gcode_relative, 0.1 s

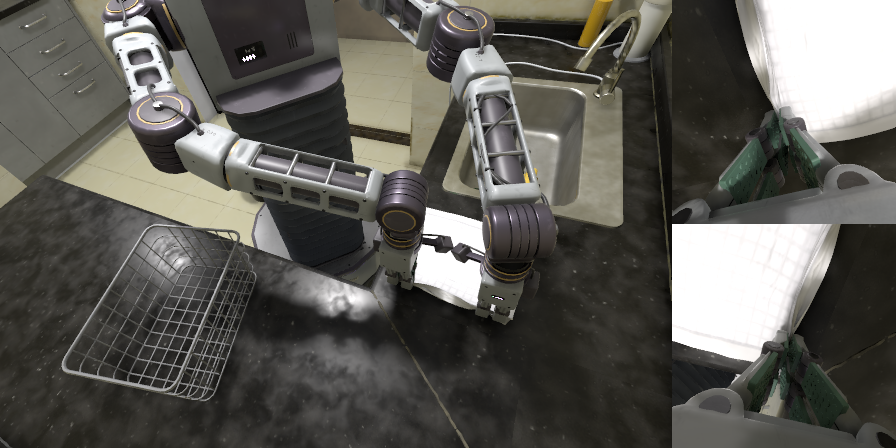R 647 76 777, 1 -1 -100, 70 -71 1, 4. L 776 196 779, 7 4 -100, -70 71 -2, 3. Camera 950 -79 1408, -61 10 -78, 34 93 -14

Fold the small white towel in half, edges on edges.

T1 G91 G1 X-5.0 Y5.8 Z12.8 A-0.5 B-1.3 C0.0 S0.0
T2 G91 G1 X-6.5 Y6.1 Z12.8 A-1.0 B-0.5 C0.0 S0.2
